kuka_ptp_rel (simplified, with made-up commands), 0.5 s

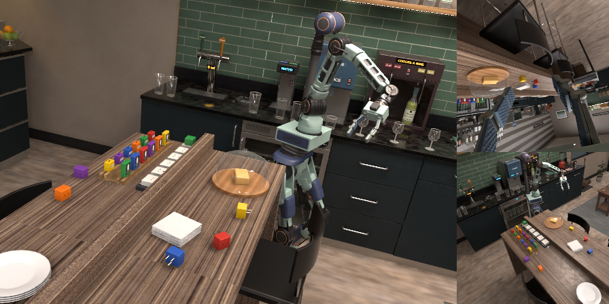R joints 31 11 19 112 -66 68 -64, 407 -333 255, -7 -82 -57, 99 -10 1, 74. Torso joints 451. Base. Camera 936 -2138 842, -51 77 -39, 80 59 12

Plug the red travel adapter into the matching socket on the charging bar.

PTP_REL {A1 0.04, A2 -0.07, A3 -0.02, A4 0.06, A5 0.01, A6 -0.07, A7 -0.02}
SET_base({forward 115.3, left 13.2, turn_left -9.84})
